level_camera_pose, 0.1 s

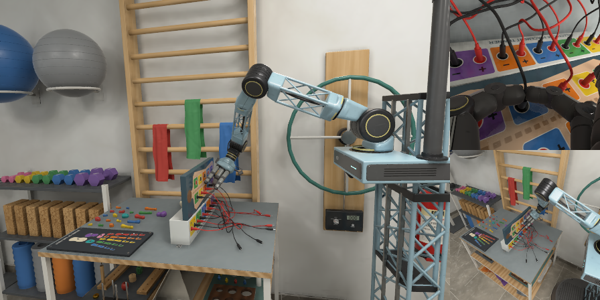R -74 422 1491, -52 79 -32, -8 -42 -91, 0, tips 0 -12 156, 30 102 173, 0 10 159, -30 103 173. Camera 1394, -1 15 99, 100 4 0
R481606623448579468492458409000t500500500i500500500m500500500r500500500

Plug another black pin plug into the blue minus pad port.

R480605623448579468493458409000t500517489i500497501m500471479r500505496
